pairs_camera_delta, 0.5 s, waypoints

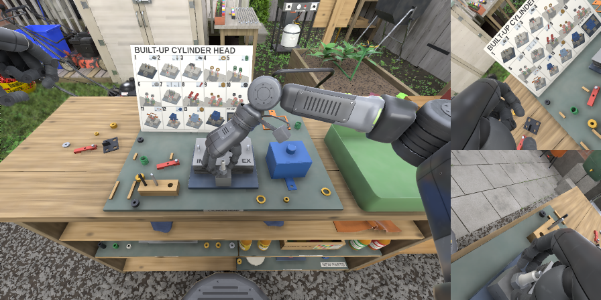R -6 48 504, -1 67 74, -93 28 -26, 27, tips 15 26 124, 24 68 125, 7 68 125, -10 40 66, -21 39 60. L -332 -98 329, -1 68 73, -26 70 -66, 17, tips 17 -24 106, 17 -70 108, 6 -44 74, -10 -40 66, -22 -39 59. Base. Head 0 45. Camera 495, 0 -68 -73

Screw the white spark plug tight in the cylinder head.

R: position x=-1 y=-1 z=+1 rotation rx=-0.6 ry=-24.5 rz=-27.2 grip=-13 thumb thumb_x=+0 thumb_y=+6 thumb_z=+0 index index_x=+0 index_y=-8 index_z=+0 middle middle_x=+0 middle_y=-9 middle_z=+0 ring ring_x=+0 ring_y=+0 ring_z=-1 little little_x=+0 little_y=+0 little_z=+0 | L: position x=-2 y=+1 z=+1 rotation rx=-0.1 ry=+0.1 rz=-0.1 grip=+1 thumb thumb_x=+0 thumb_y=+0 thumb_z=+0 index index_x=+0 index_y=+0 index_z=+0 middle middle_x=+0 middle_y=+0 middle_z=+0 ring ring_x=+0 ring_y=+0 ring_z=+0 little little_x=+0 little_y=+0 little_z=+0 | base forward=+0 left=+0 turn_left=+0.0
